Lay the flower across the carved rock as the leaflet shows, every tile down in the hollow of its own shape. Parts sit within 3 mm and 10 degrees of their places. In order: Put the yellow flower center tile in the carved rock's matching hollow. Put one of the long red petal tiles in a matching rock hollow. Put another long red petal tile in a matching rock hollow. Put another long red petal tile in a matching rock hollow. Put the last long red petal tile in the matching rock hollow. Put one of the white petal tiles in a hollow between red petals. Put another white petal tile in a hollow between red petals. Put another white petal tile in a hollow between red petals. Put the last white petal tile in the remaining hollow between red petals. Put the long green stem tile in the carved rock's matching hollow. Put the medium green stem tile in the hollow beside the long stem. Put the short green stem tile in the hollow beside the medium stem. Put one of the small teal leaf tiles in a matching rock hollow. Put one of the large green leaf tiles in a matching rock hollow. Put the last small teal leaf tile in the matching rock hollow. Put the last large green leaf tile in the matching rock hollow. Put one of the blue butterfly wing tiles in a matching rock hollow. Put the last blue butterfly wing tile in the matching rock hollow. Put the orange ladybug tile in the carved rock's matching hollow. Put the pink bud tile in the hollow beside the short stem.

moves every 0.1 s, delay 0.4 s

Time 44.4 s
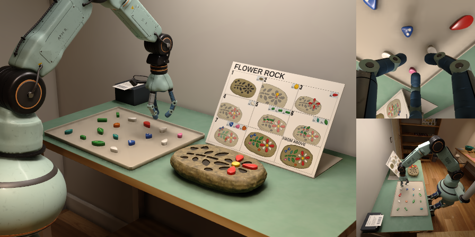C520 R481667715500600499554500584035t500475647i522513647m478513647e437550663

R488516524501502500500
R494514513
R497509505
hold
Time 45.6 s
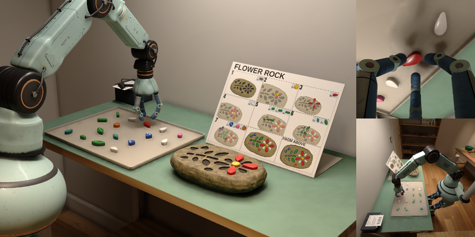C520 R470678736500600500558500581035t500475647i522513647m478513647e435562677

R500502500
hold
hold
Rt500505500i495497500m505497500
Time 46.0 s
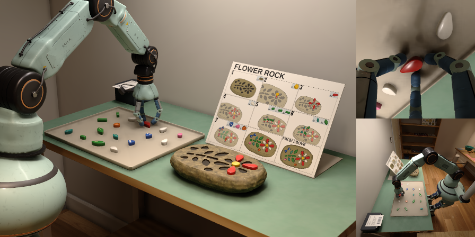C520 R470683737500600500558500582035t500475647i522513647m478513647e436565678

hold
Rt500505500i495497500m505497500
Rt500505500i495497500m505497500
Rt500501500i497498500m501499500
Rt500504498i495497497m505497497
R500497500
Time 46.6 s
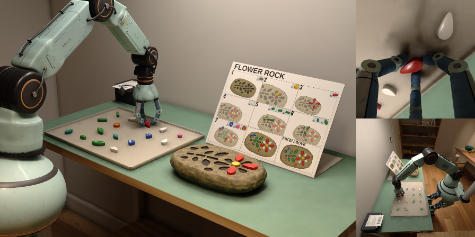C520 R470683736500600500558500582026t500479647i518511647m482511647e436565678

R500490499
R504482493500499500500i496498498
R509476484500496500500
R515474472500494500500
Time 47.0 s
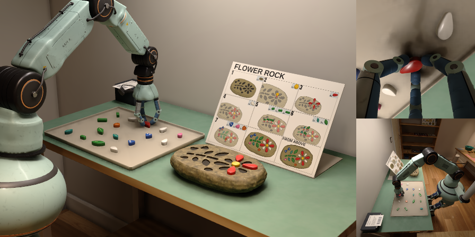C520 R470683736500600500558500582023t500480647i516510647m483510647e436565678

R520476462500492500500
R524480455500490500500
R526484452499490500500
R526488451499490500500
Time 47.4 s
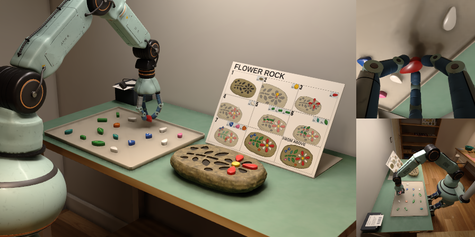C520 R473674732500600500554500584023t500480647i516510646m483510647e435560675

R526491450499490500500
R526493450499490500500
R527494450499490500500
R527496450499490500500
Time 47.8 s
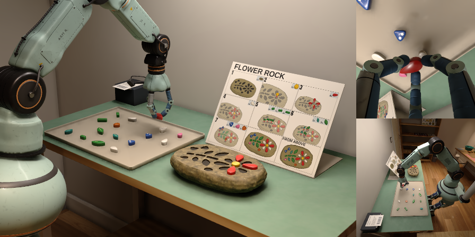C520 R483666712500600501542499591023t500480647i516510646m483510647e437550663

R526498451499490500500
R526499451500490500500
R526500451500490500500
R527500450499490500500
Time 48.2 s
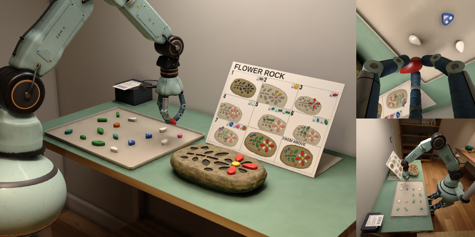C520 R495663691500600500528500596023t500480647i516510646m483510647e441545652

R527500450499490500500
R526500451499490499500
R526500451499490499500
R527500450500490500500
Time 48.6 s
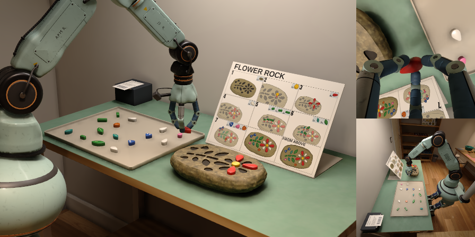C520 R508663666499600501511499599023t500480647i516510646m483510647e447544641

R526500451500491500500
R525501453499491499500
R522502459499491499500
R519504466499493500500
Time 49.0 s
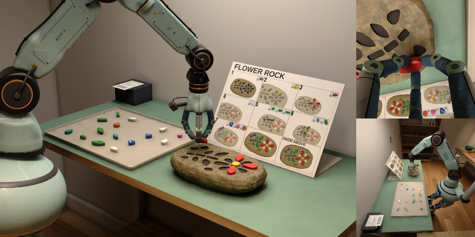C520 R518663647500600500497500600023t500480647i516510646m483510647e452545634

R513507476499495500500
R507507487500497499500
R503503495
R500500499
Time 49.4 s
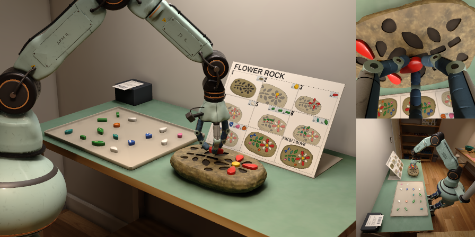C520 R529664627499600500483500599023t500480647i516510646m483510647e460550624

R500500500499500500500
hold
hold
R499503500
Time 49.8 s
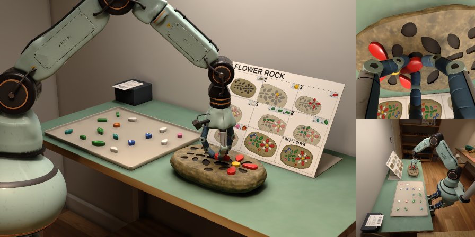C520 R531666623500600500481500598023t500480647i516510646m483510647e461551622

R499506500500499500500
R499508500
R500507500
R500506500
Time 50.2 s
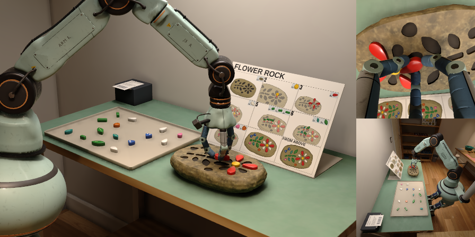C520 R531666623500600500480500598023t500480647i516510646m483510647e461551622

R500504500
R500502500i497498499m504497498
hold
hold
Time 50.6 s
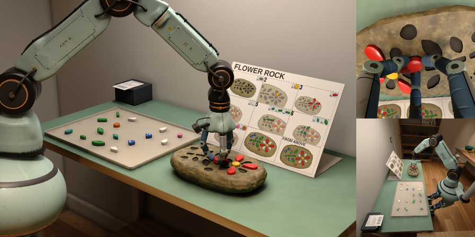C520 R531669623500600500480500598023t500480647i516510646m483510647e463553623

Rt500502499i498499499m502498499
Rt500499500i499500500m500500501
Rt500498500i502501500m498501500
Rt500497500i503502500m498502500
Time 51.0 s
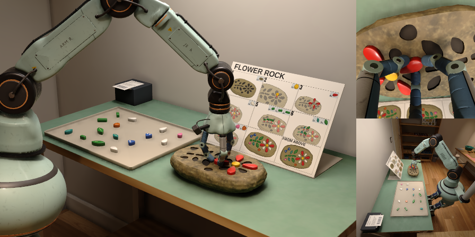C520 R531670623500600500480500598023t500480647i517510647m483510647e463553623

hold
Rt500499500
R500496501m499500500
R498490501
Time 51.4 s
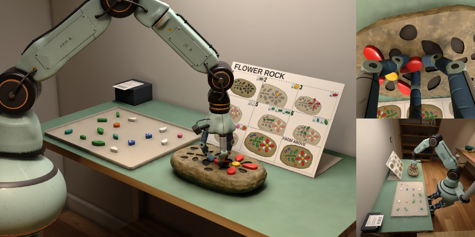C520 R531670623500600500480500598027t500478647i518511647m481511647e463553623

R491486506500501500500
R480487513500503500500
R468491520500505500500
R459495526500506500500
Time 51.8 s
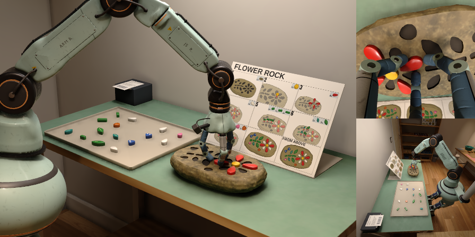C520 R531668623500600500480500598030t500477647i520512647m480512647e462552623

R455498529500508501500
R454499529500508501500
R455500528501508501500
R455500529501508501500
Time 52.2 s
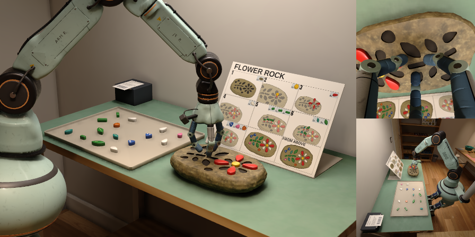C520 R521664630501600500485500599030t500477647i520512647m480511647e456546625

R455501529500508501500
R455502529500508500500
R455503529500508500500
R455504528500508501500
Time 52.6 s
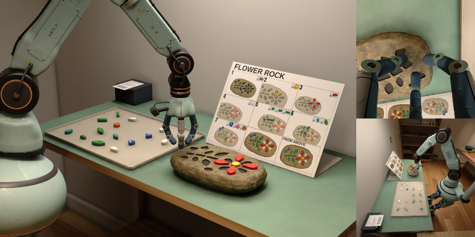C520 R498664644500600500499500600030t500477647i520512647m480511647e441536632

R456505528501508501500
R456506529501508501500
R456508528501508501500
R455511528500509501500
